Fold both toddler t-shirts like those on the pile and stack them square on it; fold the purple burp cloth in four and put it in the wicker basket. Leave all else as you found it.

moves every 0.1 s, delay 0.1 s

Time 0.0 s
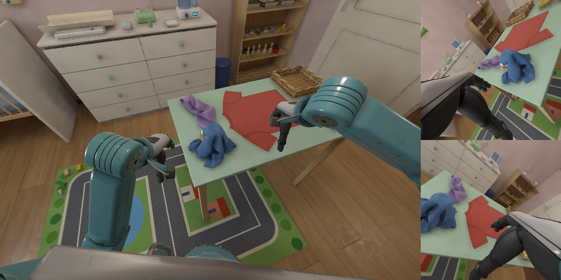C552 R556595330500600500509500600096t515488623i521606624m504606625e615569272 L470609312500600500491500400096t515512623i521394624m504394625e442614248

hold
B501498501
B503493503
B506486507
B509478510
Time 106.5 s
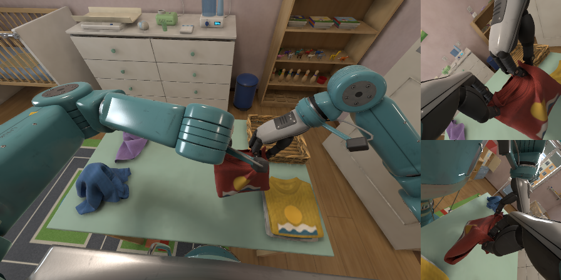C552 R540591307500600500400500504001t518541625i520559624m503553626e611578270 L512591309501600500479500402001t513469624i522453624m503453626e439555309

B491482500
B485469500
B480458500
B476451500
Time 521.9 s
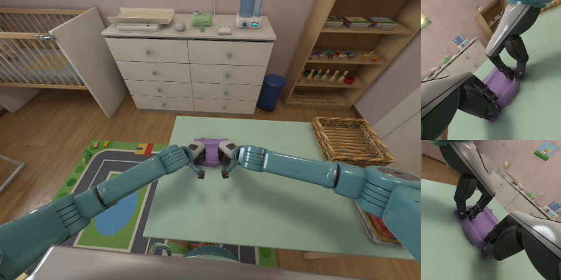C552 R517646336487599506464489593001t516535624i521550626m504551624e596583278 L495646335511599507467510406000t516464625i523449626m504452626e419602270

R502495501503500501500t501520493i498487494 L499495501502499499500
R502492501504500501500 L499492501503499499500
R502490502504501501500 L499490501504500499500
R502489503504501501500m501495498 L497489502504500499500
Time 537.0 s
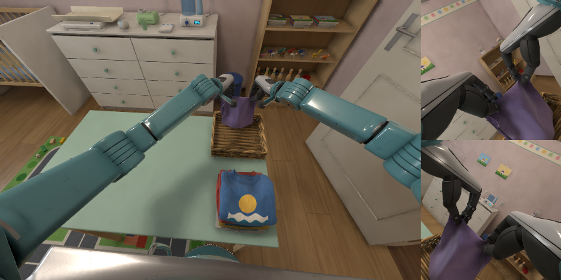C552 R547604384478590538485458590000t515536624i517551625m504550624e603565284 L524604386528590534470542414000t517463625i523449626m504452626e451580299

R499510492 L499510492
R499511492 L499510493
R500511494 L500511494
R500510495 L500511495
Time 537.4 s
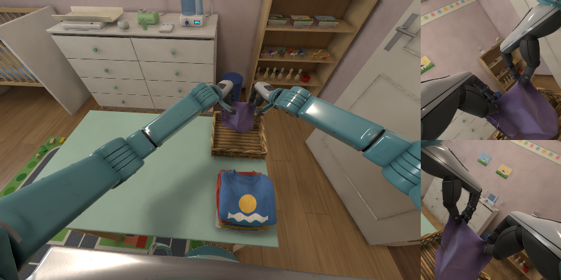C552 R547608381478590538485458590000t515536624i517551625m504550624e604569282 L524608383528590534470542414000t517463625i523449626m504452626e450584296

R499508495 L499509495
R499507496 L499506496
R500505498 L500504498
hold
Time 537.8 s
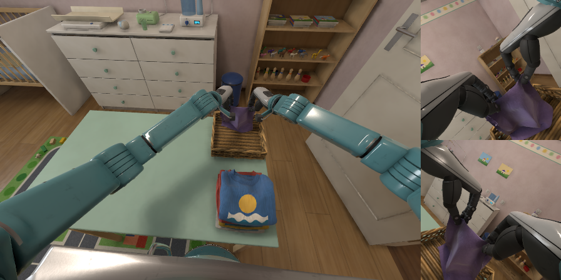C552 R547612379478590538485458590000t515536624i517551625m504550624e604571281 L524612381528590534470542414000t517463625i523449626m504452626e449586294

R500501500 L500501500
hold
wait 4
R499500500 L499499500
Re501497501
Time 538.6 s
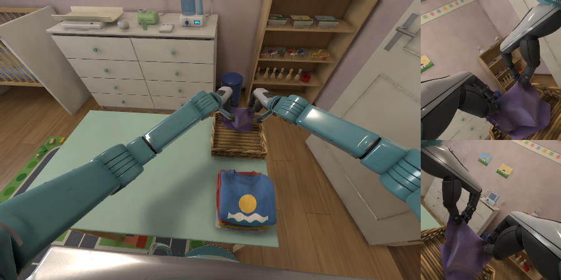C552 R547613379478590538485458590000t515536624i517551625m504550624e604572280 L524613381528590534470542414000t517463625i523449626m504452626e449587294

hold
hold
hold
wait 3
R500498501 L500498500
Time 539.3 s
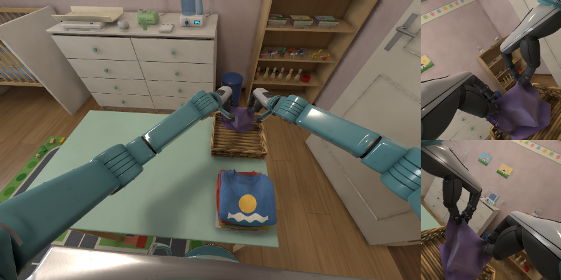C552 R546613379478590538485458590000t515536624i517551625m504550624e604571281 L524612381528590534470542414000t517463625i523449626m504452626e449587294

R500495501 L500496501
R500493501 L500493502
R500491502 L500491502
R500490503 L501490503
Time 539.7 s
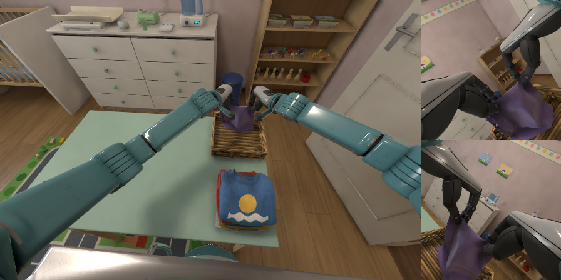C552 R547610379479590538485458590000t515536624i517551625m504550624e604570281 L524610381528590534470542414000t517463625i523449626m504452626e449586295

R501489504 L501490504
R501490505 L501490505
R501491506 L500490506e500491507
R500491507 L500492506
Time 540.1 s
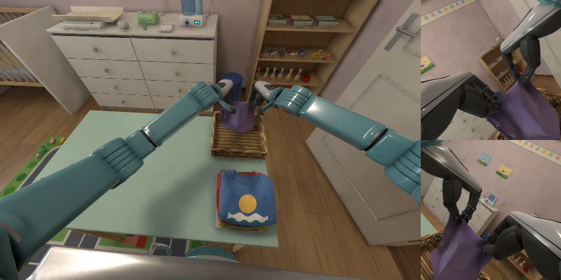C552 R547606381478590538485458590000t515536624i517551625m504550624e604567282 L524606383528590534470542414000t517463625i523449626m504452626e450584296

R500492508 L500492507
R500493509 L501493509
R501494509 L501493510
R501495509 L501496509
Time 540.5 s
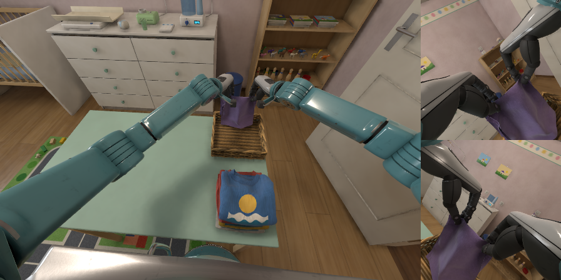C552 R547603385478590538485458590000t515536624i517551625m504550624e603565285 L524603387528590534470542414000t517463625i523449626m504452626e451580299

R501496509 L501496509
R501498507 L501497507
R501499505 L501498505
R500499503 L500499503
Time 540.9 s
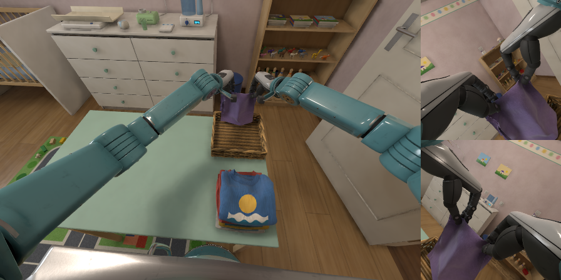C552 R547601388478590538485459590000t515536624i517551625m504550624e601563287 L525601390528590534470542414000t517463625i523449626m504452626e453577301

L500500501
hold
hold
hold
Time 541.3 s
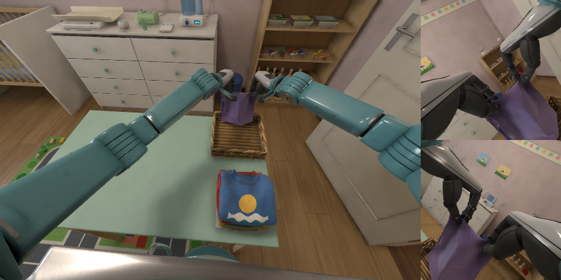C552 R547601388478590538485458590000t515536624i517551625m504550624e600563287 L525601390528590534470542414000t517463625i523449626m504452626e453576301

hold
hold
hold
hold
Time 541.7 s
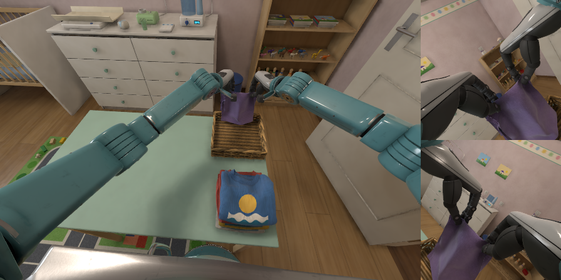C552 R547601388478590538485458590000t515536624i517551625m504550624e600563287 L525601390528590534470542414000t517463625i523449626m504452626e453576301

R501501502 L500501502
R501502505 L500502505
R500504506 L501504506
R500505506 L500505506
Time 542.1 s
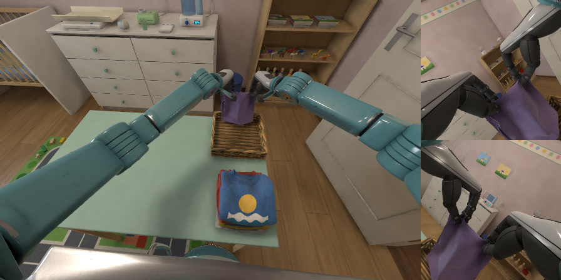C552 R547602390478590538485458590000t515536624i517551625m504550624e600562288 L525602392528590534470542414000t517463625i523449626m504452626e454576301

R501506503 L500506503
R500507499 L500506499499500500500
R499507494499500500500 L500506494
R499504491498500500500 L499505491498500501500
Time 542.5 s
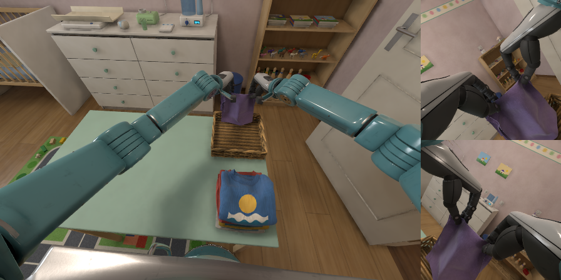C552 R547605390478590538485459590000t515536624i517551625m504550624e598563288 L525604392528590533470541414000t517463625i523449626m504452626e456575301

R500502489498500499500 L499503489
R499502489e508498496 L499502489498501501500
R499501489498500500500e507497497 L499501489
R499500489498499500500 L499501489498500501500
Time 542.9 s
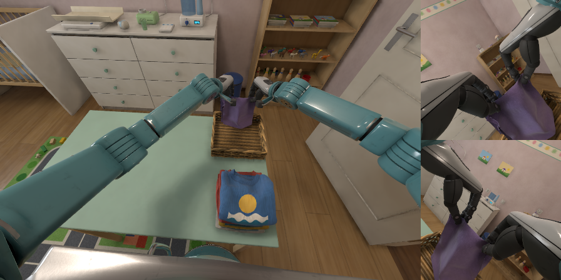C552 R547606386479591536485461591000t515536624i517551625m504550624e601564286 L524606388527591531469539413000t517463625i523449626m504452626e453578300

R499501489498499500500 L499501489
R499501489498500500500 L499500489498500500500
R499501489498500499500 L499501489498501500500
R499501489 L499501489498501501500
